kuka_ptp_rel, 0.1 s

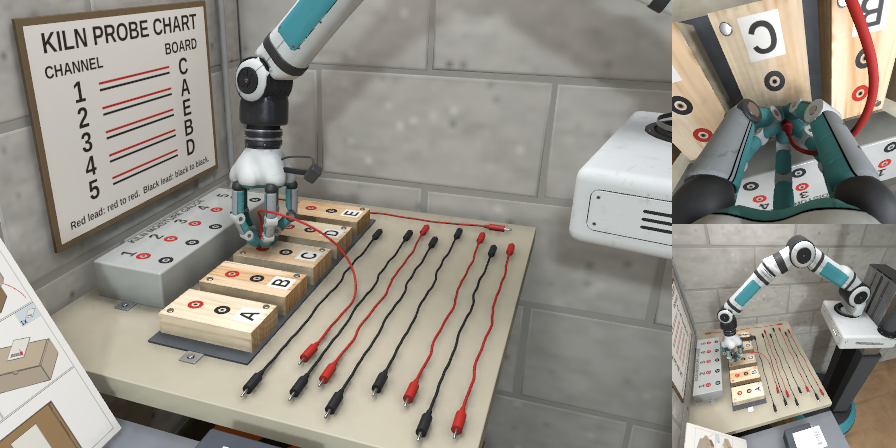R joints -7 53 83 13 47 -38, 656 111 51, -5 16 -99, 81 58 5, 5, tips 0 -10 145, 10 -5 145, 4 10 144, -6 7 144, -9 -3 141. Torso joints 767. Base. Camera 34 858 468, 50 -78 -38, -84 -54 0

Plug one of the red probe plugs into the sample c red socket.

PTP_REL {A1 0.01, A2 -0.11, A3 0.05, A4 -0.01, A5 0.06, A6 0.01}
GRIP(23.0)
SET_thumb({thumb_x 0.0, thumb_y -1.4, thumb_z 0.9})
SET_index({index_x 1.5, index_y -0.1, index_z 1.9})
SET_middle({middle_x 1.2, middle_y 1.4, middle_z 1.8})
SET_ring({ring_x -1.3, ring_y 1.7, ring_z 1.8})
SET_little({little_x -1.2, little_y -0.5, little_z 1.7})
